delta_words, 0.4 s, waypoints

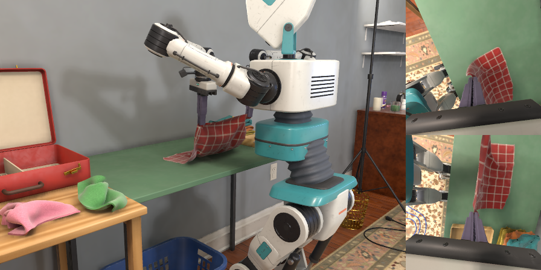R 209 236 1596, -12 99 3, -67 -11 73, 2. L -5 236 1399, -4 99 11, -53 -11 84, 2. Base. Camera 421, 0 20 98, 100 0 0

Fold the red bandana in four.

R right 19 down 28 near 20 tipnear 2 tipright 1 close 2 L right 19 down 28 near 20 tipnear 1 cw 1 tipright 1 close 2
